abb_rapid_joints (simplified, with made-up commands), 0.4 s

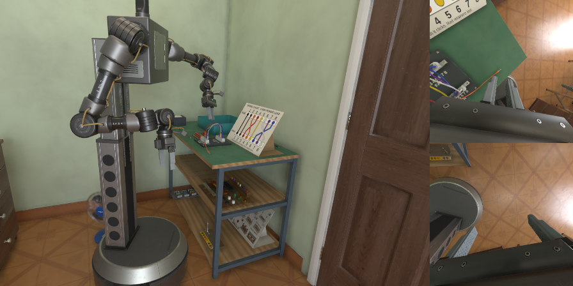R joints -29 9 -3 133 -35 -100 6, 224 -274 860, 11 -19 -98, 56 -80 22, 110. L joints 75 54 -105 133 -46 -28 -51, 383 206 987, 20 -40 -90, -43 -86 28, 20. Torso joints 888. Base. Camera 459 -1265 1265, -3 96 -28, 100 5 5
T_ROB_R: MoveAbsJ [-29.3,8.8,-2.9,132.7,-34.6,-99.7,6.1], v10, fine, tool0;
T_ROB_R: g_MoveTo 110.0;
T_ROB_L: MoveAbsJ [74.8,54.3,-105.2,132.9,-45.8,-28.3,-50.7], v10, fine, tool0;
T_ROB_L: g_MoveTo 20.1;
Set_torso [888.5];
Set_base [0.0,0.0,0.0];

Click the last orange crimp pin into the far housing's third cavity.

T_ROB_R: MoveAbsJ [-29.3,8.9,-3.0,132.8,-34.7,-99.8,6.3], v10, fine, tool0;
T_ROB_L: MoveAbsJ [64.1,42.9,-110.1,118.3,-38.0,-32.4,-96.9], v300, fine, tool0;
Set_base [0.1,0.0,0.0];
